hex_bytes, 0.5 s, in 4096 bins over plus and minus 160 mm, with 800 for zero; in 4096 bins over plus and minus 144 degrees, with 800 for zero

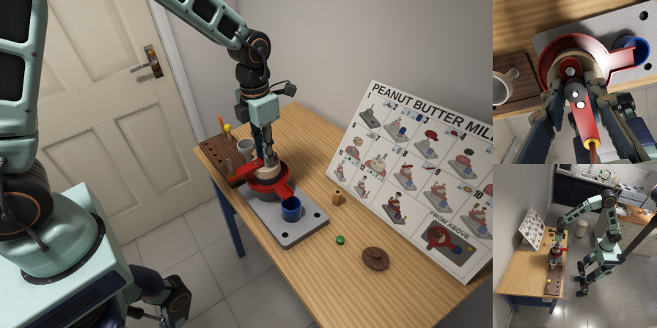R -26 473 553, 0 100 0, 50 0 -87, 28. Base. Camera 640, -11 67 74, 99 16 0

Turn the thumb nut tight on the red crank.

8017F68008027FF7F9B98800800800
